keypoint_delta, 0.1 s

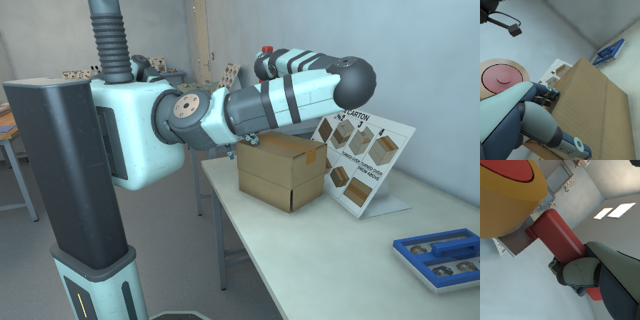R 115 67 984, 67 2 74, -73 -12 67, 0, tips 29 55 86, 16 28 67, 4 27 63, -8 26 62. L -3 332 901, 50 86 -11, -84 52 17, 81, tips 13 10 103, 18 -90 104, 4 -91 105, -10 -90 102. Base. Camera 1282, -2 38 93, 100 5 0

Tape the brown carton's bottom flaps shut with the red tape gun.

R467483534502499499502506499t498508493i501509475m500515490r498510475 L501502500496501500498504500t500500501i499503500m500504501r500500500 B500500500
